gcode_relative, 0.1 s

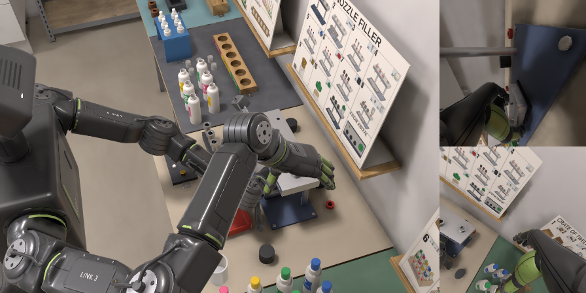R 554 -203 394, 0 0 -100, 100 0 0, 96, tips 15 -12 123, 21 106 124, 4 106 125, -13 107 122, -28 104 102. L 614 105 23, 2 77 -64, -100 0 -4, 34, tips 16 -12 124, 13 -77 125, 6 -45 63, -10 -43 56, -22 -42 50. Base. Camera 287 -735 1151, 15 66 -74, 96 -27 -5

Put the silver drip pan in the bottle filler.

T2 G91 G1 X-0.6 Y0.3 Z-0.5 A0.0 B0.0 C0.0 S18.7
